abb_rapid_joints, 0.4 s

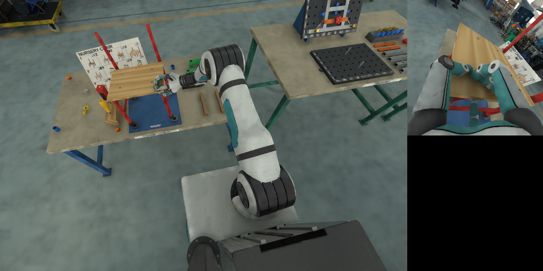R joints -5 66 77 95 65 -26, 738 284 311, 25 93 -28, 84 -35 -40, 42, tips 0 -21 140, 5 -6 133, 9 5 135, -35 42 146, -16 -2 139. Torso joints 806. Base. Head -12 62. Camera 9 175 1033, 46 -10 -88, -21 -98 0
MoveAbsJ [-4.6,65.6,77.0,95.5,65.1,-26.1], vmax, fine, tool0;
g_MoveTo 41.5;
Set_thumb [0.0,-20.9,139.9];
Set_index [5.0,-6.2,133.2];
Set_middle [9.4,4.7,135.1];
Set_ring [-35.3,42.1,146.3];
Set_little [-16.4,-2.5,139.1];
Set_torso [805.7];
Set_base [0.0,0.0,0.0];
Set_head [-12.1,62.0];

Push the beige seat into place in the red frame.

MoveAbsJ [-3.7,66.0,74.7,93.0,65.5,-24.5], vmax, fine, tool0;
g_MoveTo 26.3;
Set_thumb [0.0,-13.3,135.8];
Set_index [5.6,-1.7,133.2];
Set_middle [1.9,3.6,132.1];
Set_ring [-9.0,12.7,134.3];
Set_little [-2.6,-1.5,130.5];
Set_base [0.0,-0.1,0.0];
Set_head [-11.9,62.0];
